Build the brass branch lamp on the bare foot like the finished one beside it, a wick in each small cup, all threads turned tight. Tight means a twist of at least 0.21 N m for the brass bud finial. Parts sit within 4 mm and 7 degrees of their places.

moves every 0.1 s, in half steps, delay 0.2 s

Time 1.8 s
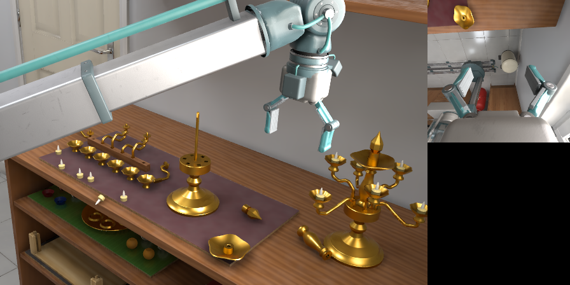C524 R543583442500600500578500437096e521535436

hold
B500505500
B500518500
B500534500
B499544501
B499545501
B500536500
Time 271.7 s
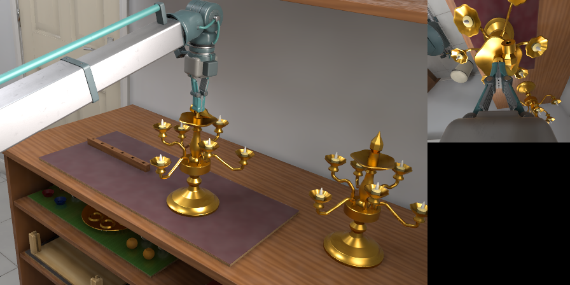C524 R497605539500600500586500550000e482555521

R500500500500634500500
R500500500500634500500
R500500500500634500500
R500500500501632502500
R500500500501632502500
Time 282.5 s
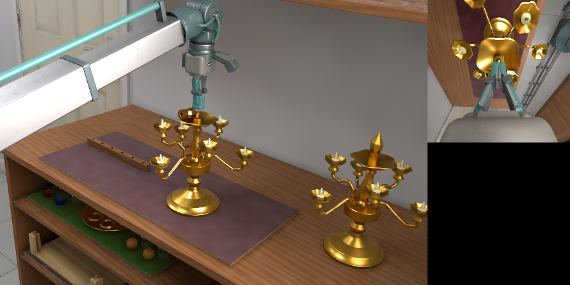C524 R497601539500600501456501410000e481551521

R473496497511386505500
R472496495512382504500
R472494495514382502500
R475496496514390502500
R479496498514406502500
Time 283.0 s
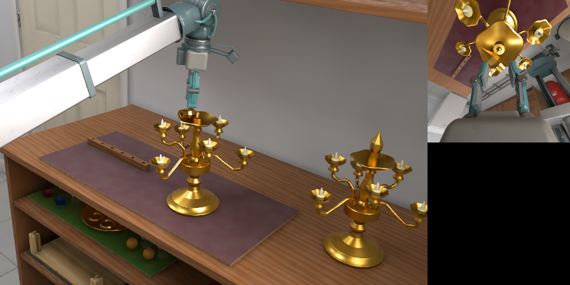C524 R491600538493600506539508408038e479550517

R486498498510438500500
hold
hold
hold
hold
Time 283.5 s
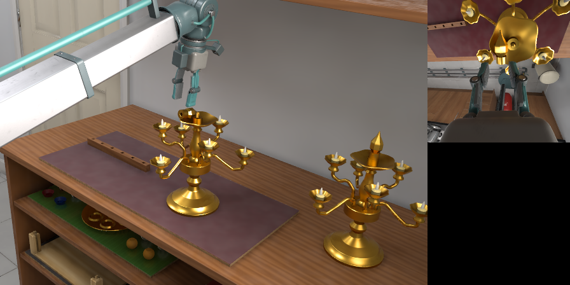C524 R488599538489599509574514434038e478550515

R500518500500502500500
R500536500500504500500
R500548500
R500546500
R500534500
R500520500
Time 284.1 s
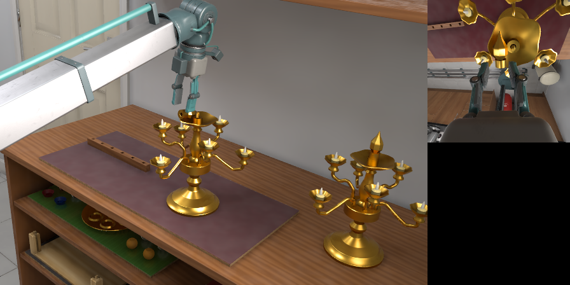C524 R488605538489599509573514433038e478557515

hold
hold
R500502500500500500462
hold
hold
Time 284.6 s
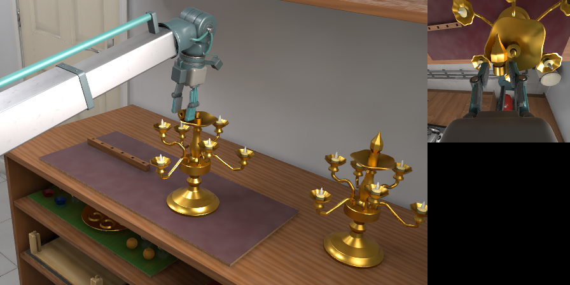C524 R488609538489599509573514433038e478559515

hold
hold
hold
hold
hold
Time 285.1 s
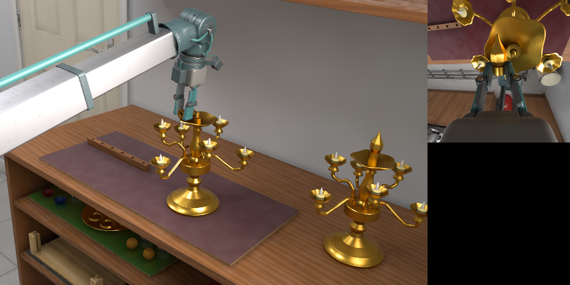C524 R488609538489599509573514433023e478559515

R500478500
R499456498
R494434502
R485430503
R465448512502498499500
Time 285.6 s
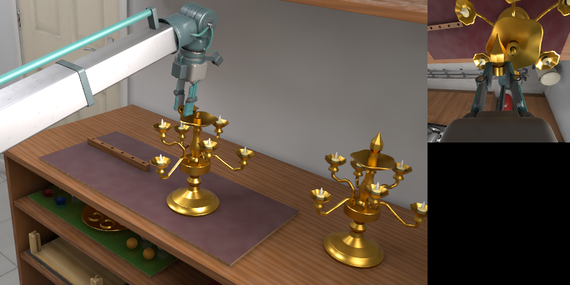C524 R488603538489599509573514433023e478554515

R441474520503490498500
R414514531508468494500
R397548538512444489500
R394576540516424484500
R397590538516416481500
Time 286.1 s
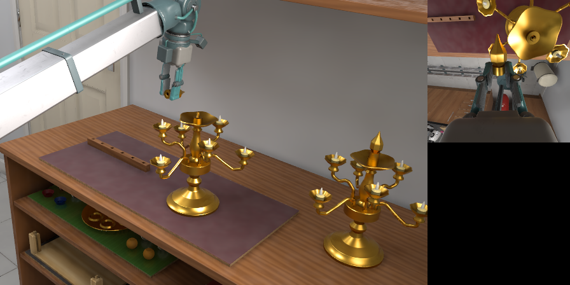C524 R474600543491599511584514447023e464551518

R408602535516412481500
R416610534517410479500
R427618532516410477500
R437624529514410475500
R450630526513412474500
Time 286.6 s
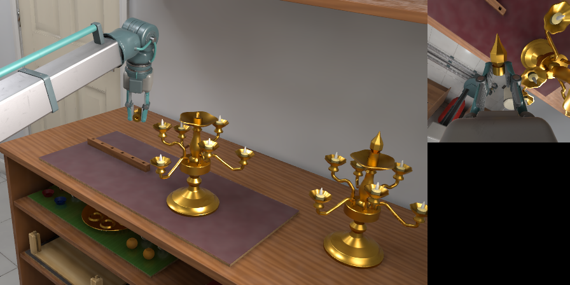C524 R452626552497598520598499520023e442573520

R464634522512412472500
R485636518512414472500
R504634512511420473500
R519612506508442480500
R523584501504466488500
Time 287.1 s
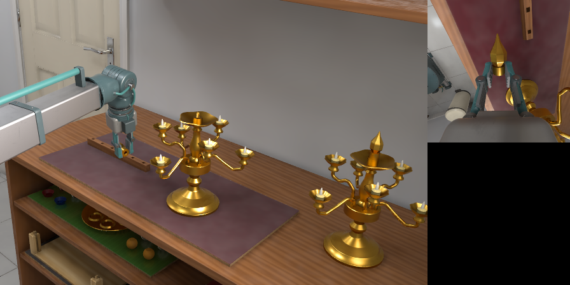C524 R446654556501596527567479571023e434601519

R518546497501484494500
hold
R502504499
hold
hold
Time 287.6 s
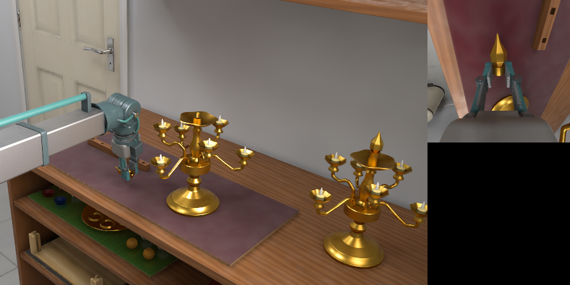C524 R450666556502596529554475580023e436611518

R486506512490500507500
R476514522482500513500
R471524525479500515500
R478528520482500513500
R487524509
R493518505
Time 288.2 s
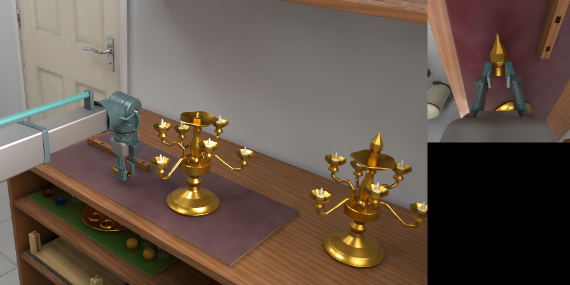C524 R445669560495598518555488583023e436613528

R497510500
hold
R500500500
hold
hold
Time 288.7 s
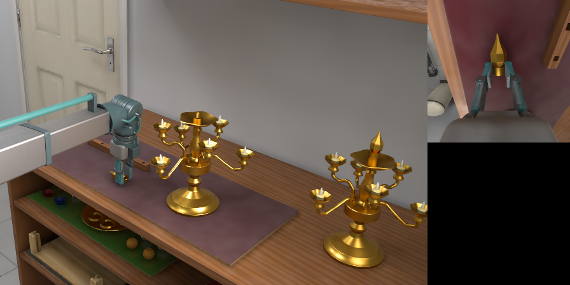C524 R445672561494598516555490583023e436615529

R500500500500500500511
hold
hold
hold
hold
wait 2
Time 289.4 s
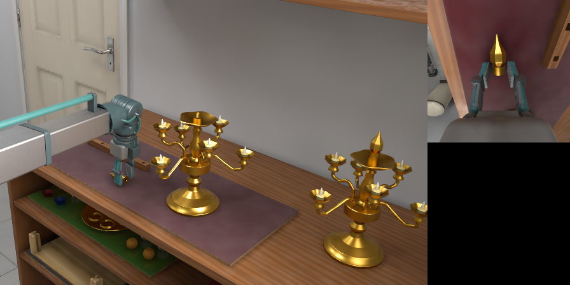C524 R445672561494598516555490583034e436615530

hold
R505484487
R511464470495502493500
R513444452477502470500
R508436445454504444512
R492446464446504433500
R477466492445506431500
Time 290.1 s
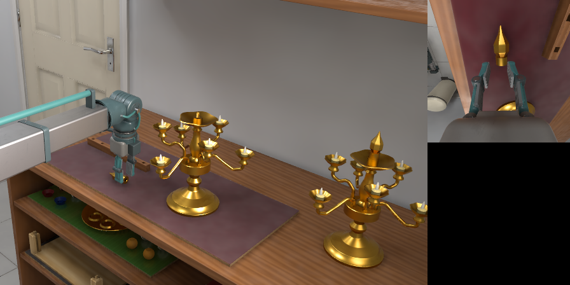C524 R446665555504600508555491583034e430608529

R467494530441506422500
R462512558432506413500
R467524572436504415500
R475526569447504432500
R487518544467502457500
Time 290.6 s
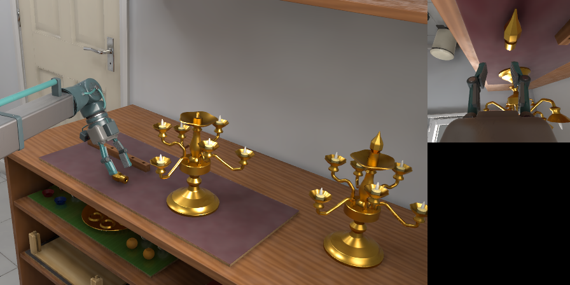C524 R441662557556575464555498583046e399621557

R493510522
R498502504
hold
hold
R498526501
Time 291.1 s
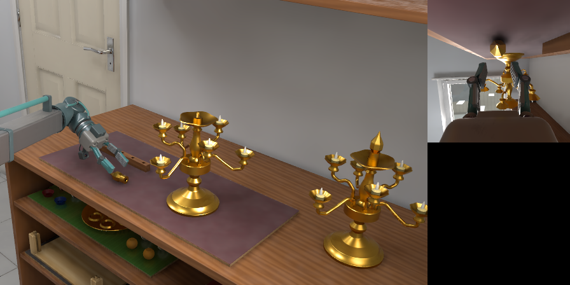C524 R439665565572550452556500583046e393633568

R497548500
R498554501500498500500
R500538500
R500518500
hold
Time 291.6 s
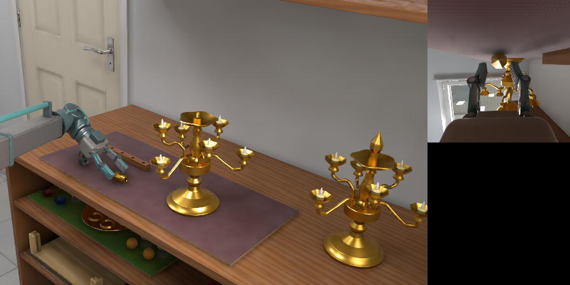C524 R438672565572550452555500583046e392640568

hold
R500500500500500500460
R500500500500500500460
R500500500500500500460
R500500500500500500463
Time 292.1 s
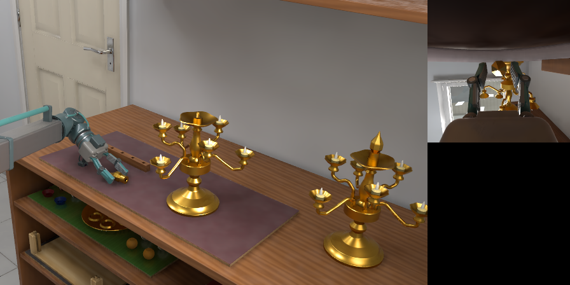C524 R438673565572550452555500583041e392641568

hold
hold
hold
hold
R502466499502500503500
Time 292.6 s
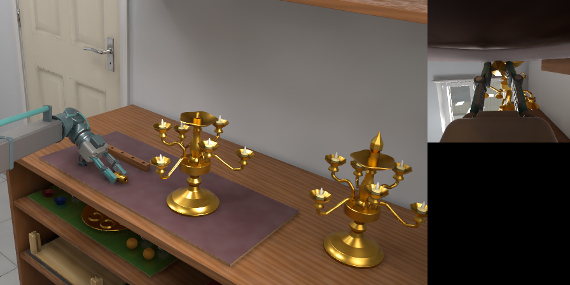C524 R438673565572550452555500583027e392641568

R503430498506502508500
R511386495517502520500
R520362491528502534500
R536352485538502547500
R547352480542502553500
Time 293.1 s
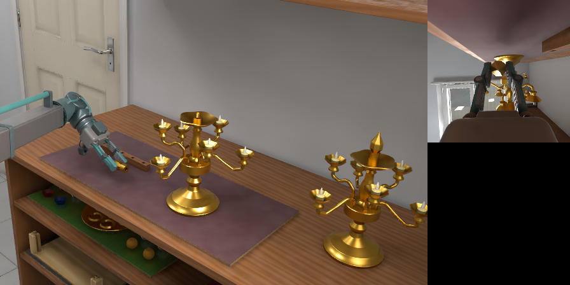C524 R440657564565562457556499583027e397620565

R556356475545502557500
R565362471545502557500
R575368467543504555500
R585374465542504556500
R593382462543504558500
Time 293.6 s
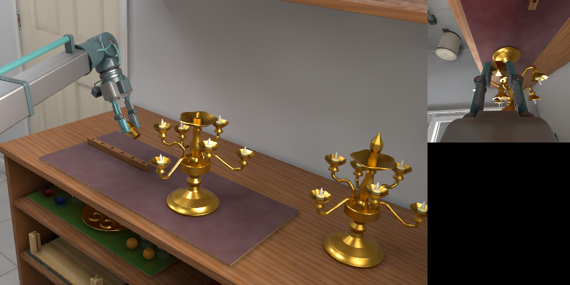C524 R453625558530594483559496581027e426576546

R601388456543502558500
R608400452541504559500
R615410449541504559500
R624428447540504557500
R628446445537502552500
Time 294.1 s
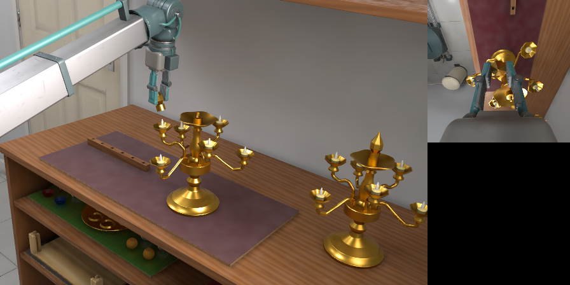C524 R478599547481596518563498577027e469552521

R610476452526502538500
R584500463515500521500
R545512481506500508500
R519508492
hold
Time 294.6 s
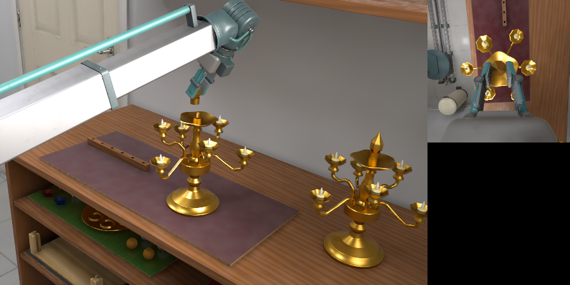C524 R498595539461586533564500577027e502553504

hold
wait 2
R500514500
R502528499
R502536499
R502532499
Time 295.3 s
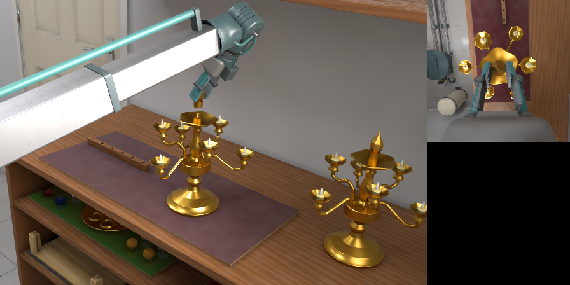C524 R498598539461586533564500577027e502555504

R499520498
hold
hold
hold
hold
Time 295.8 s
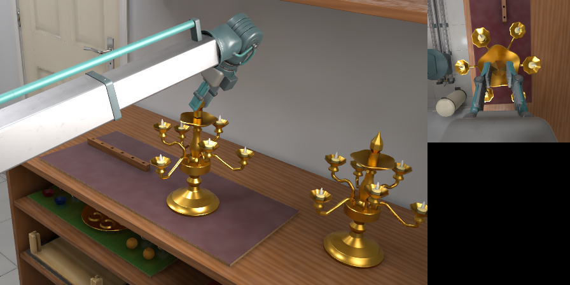C524 R498602539461586533564500577027e502559504

R500500500500500500515
hold
hold
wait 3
R500500500498498497500
R497502502481492477500
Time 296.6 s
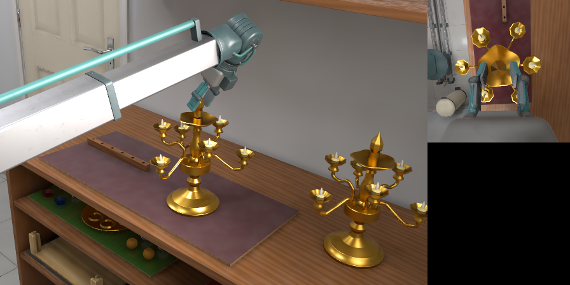C524 R498602539461586533564500577042e502559504

R495504503465484454500
R492506506455472436500
R493504505457460432500
R497502502473438451500
R498498501488420472500
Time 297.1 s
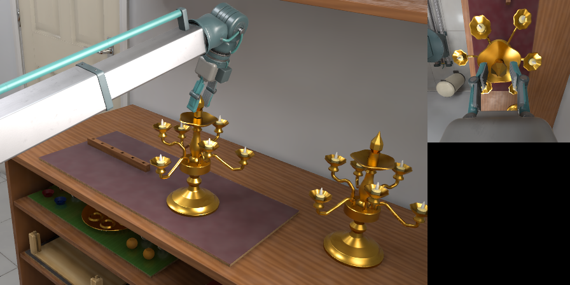C524 R497604539489599507552499586042e487554518

R502500499496412491500
R500500500499416498500
R498500501500444500500
R498500501500472500500
hold
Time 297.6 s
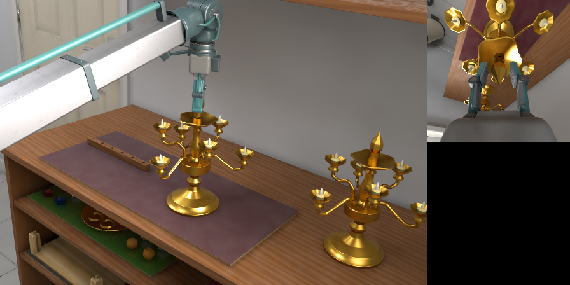C524 R497603539500600500498500600042e482553521

hold
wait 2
R503500500500500500460
R503500500500500500460
R502500499500500500460
hold
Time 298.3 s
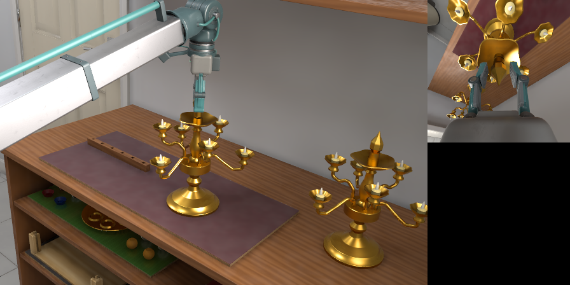C524 R498603540500600500491500600042e482553522

R500500500500500500463
hold
hold
hold
R500500500500508500500
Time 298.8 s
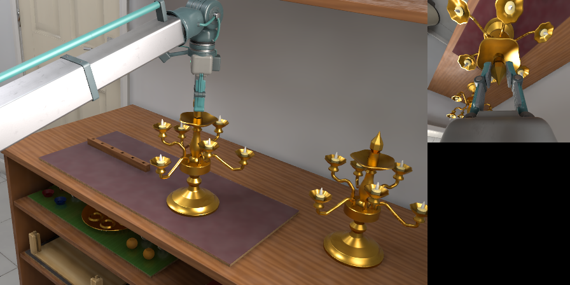C524 R498603540500600500491500600026e482553522

R500500500500542500500
R500500500500580500500
R500500500500612500500
R500500500500628500500
R500500500500634500500
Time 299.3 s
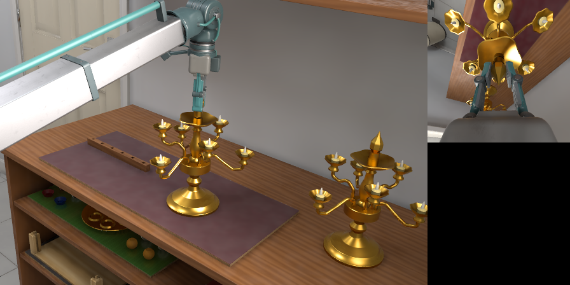C524 R498603539500600500531500595026e482553521

R500500500500636500500
R500500500500636500500
R500500500500638500500
R500500500500638500500
R501500502500638500500
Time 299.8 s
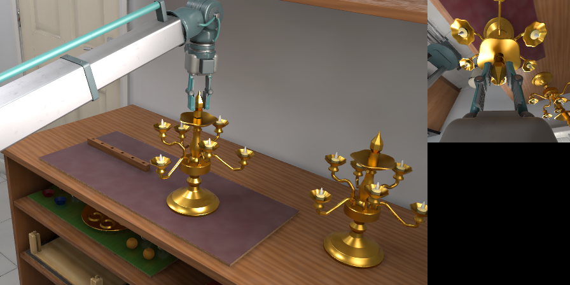C524 R497603539500600500600500510026e482553521

R501500502500636500500
R501500502500636500500
R501500502500636500500
R503500500500636500500
R503500500500636500500
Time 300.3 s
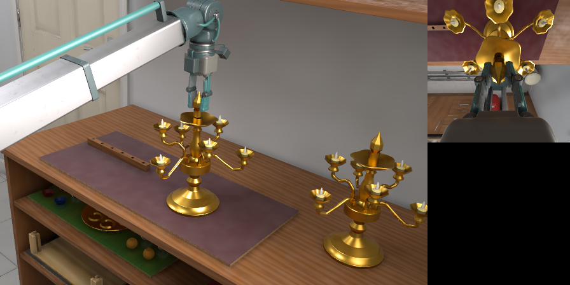C524 R497604539500600500565500424026e482553521

R503500500500638500500
R503500500500638500500
R503500500500638500500
R502500499500636500500
R502500499500636500500
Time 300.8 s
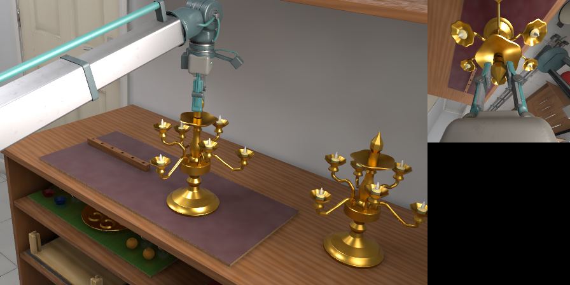C524 R497604540500600500466500406026e482553521

R502500499500636500500
R502500499500638500500
R502500499500638500500
R502500499500636500500
R502500499500624500500
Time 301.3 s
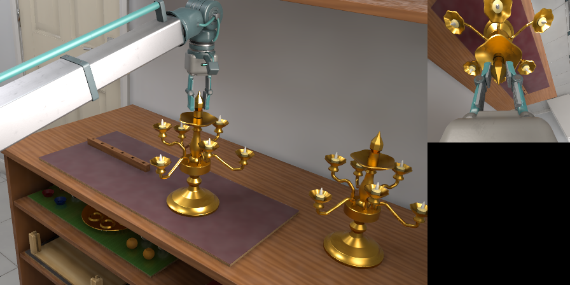C524 R497604540500600500401500484026e482553521

R502500499500606500500
R502500499500570500500
hold
hold
R502500499500502500500
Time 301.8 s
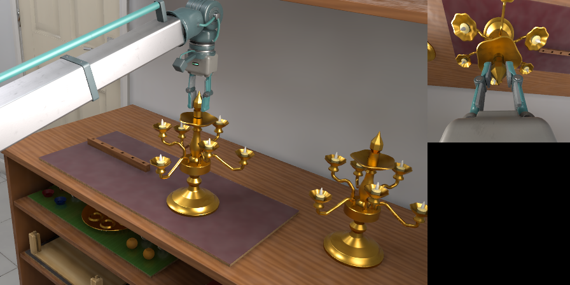C524 R497604540500600500414500552026e482553522

hold
hold
R502500499500498500515
hold
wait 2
R498500501500500500500
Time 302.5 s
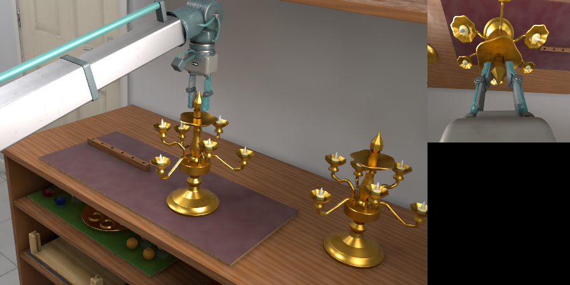C524 R498604540500600500415500553028e482553521

hold
R498500501500494500500
R500500500500460500500
R500500500500422500500
R500500500500392500500
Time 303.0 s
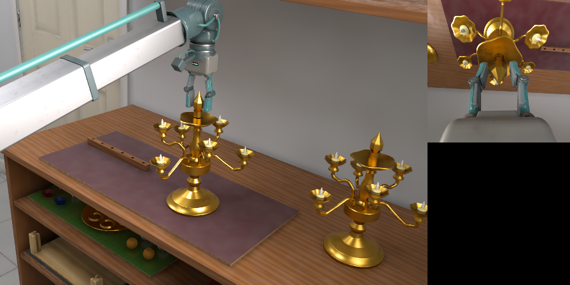C524 R498604540500600500411500546042e482553522

R500500500500378500500
R500500500500372500500
R500500500500372500500
R500500500500370500500
R500500500500370500500
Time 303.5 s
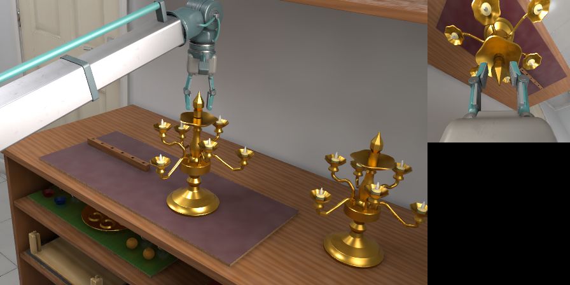C524 R498604540500600500405500467042e482553521

R500500500500370500500
R500500500500370500500
R500500500500370500500
R500500500500370500500
R500500500500370500500
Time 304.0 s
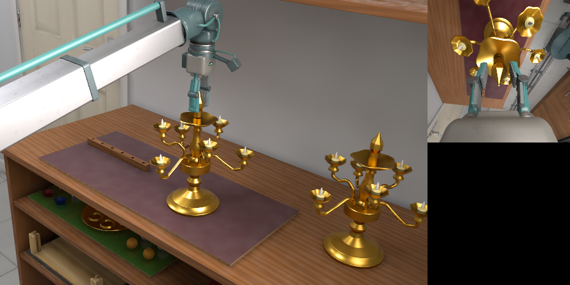C524 R498604540500600500477500403042e482553521

R500500500500370500500
R500500500500370500500
R500500500500370500500
R500500500500370500500
R500500500500370500500
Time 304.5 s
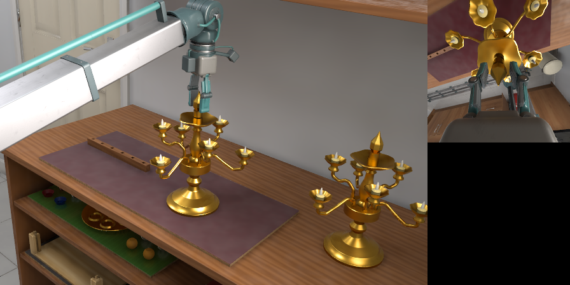C524 R498604540500600500577500436042e482553521

R500500500500370500500
R500500500500370500500
R500500500500370500500
R500500500500370500500
R500500500500370500500
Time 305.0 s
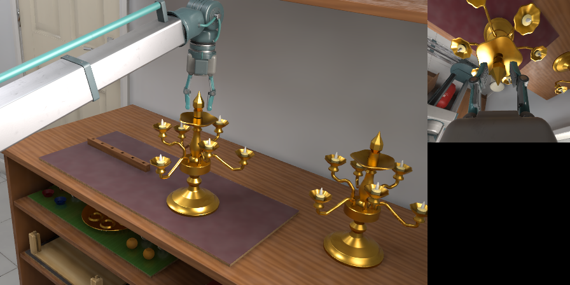C524 R498604540499600500595501532042e482553521

R500500500502370499500
R500500500502370499500
R499500498500372500500
R500500500500382500500
R500500500500398500500
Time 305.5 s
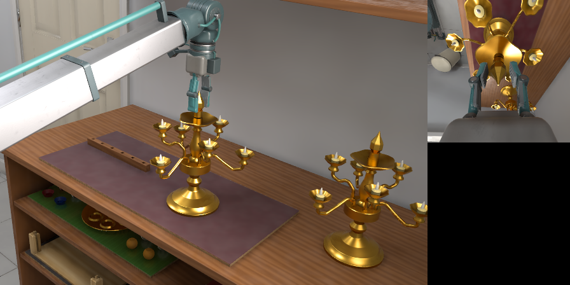C524 R498604540500600500533500594042e482553521

R500500500500434500500
R500500500500468500460
R500500500500492500460
R500500500500500500460
R500500500500500500465
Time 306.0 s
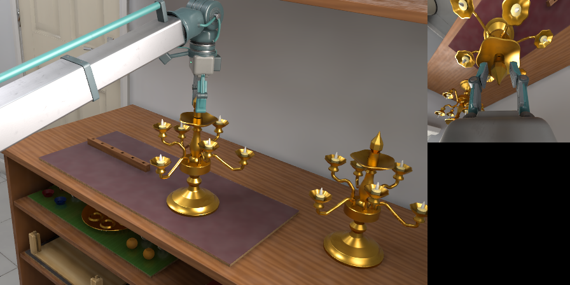C524 R498604539500600500477500597039e482553522

hold
hold
R500500500500508500500
R500500500500540500500
R500500500500576500500
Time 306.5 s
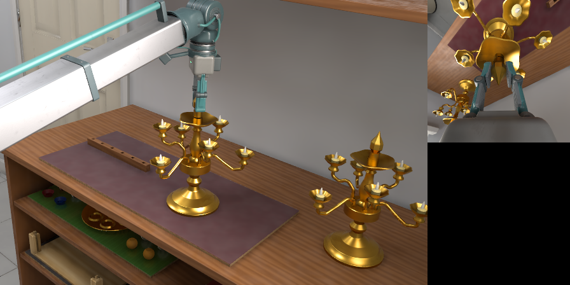C524 R498604540500600500477500597026e482553522

R500500500500606500500
R500500500500622500500
R500500500500628500500
R500500500500630500500
R500500500500630500500
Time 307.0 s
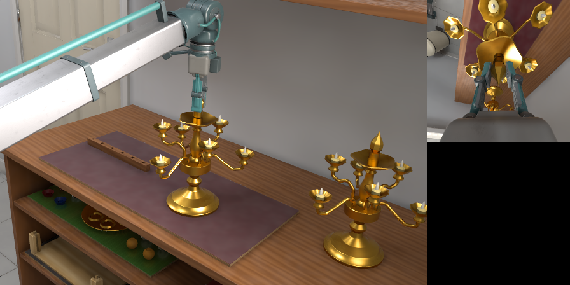C524 R498604539500600500552500585026e482553521

R500500500500630500500
R500500500500630500500
R501500502500630500500
R501500502500630500500
R501500502500630500500
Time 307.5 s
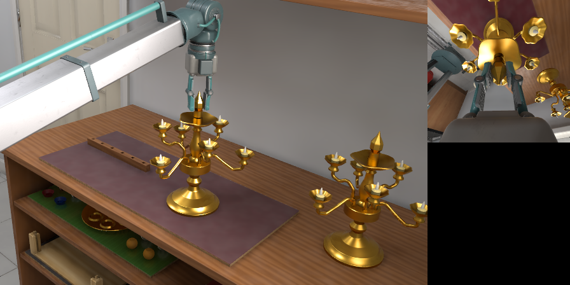C524 R497604539500600500600500502026e482554521

R501500502500630500500
R501500502500632500500
R503500500500632500500
R503500500500630500500
R503500500500630500500
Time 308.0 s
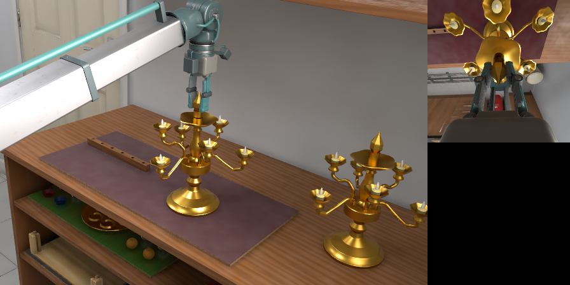C524 R497604539500600500562500422026e481554521

R503500500500630500500
R503500500500630500500
R503500500500630500500
R502500499500630500500
R502500499500630500500
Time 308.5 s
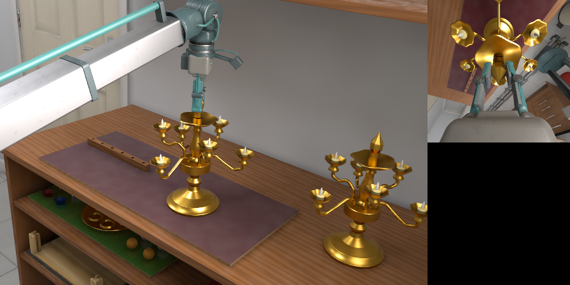C524 R497604540500600500467500405026e481554522

R502500499500632500500
R502500499500632500500
R502500499500630500500
R502500499500628500500
R502500499500618500500
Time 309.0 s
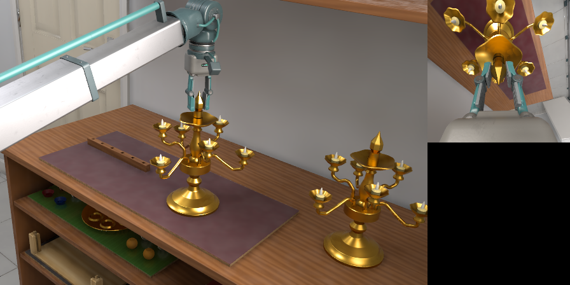C524 R497604540500600500402500478026e482554522

R502500499500602500500
R500500497500566500500
hold
hold
hold
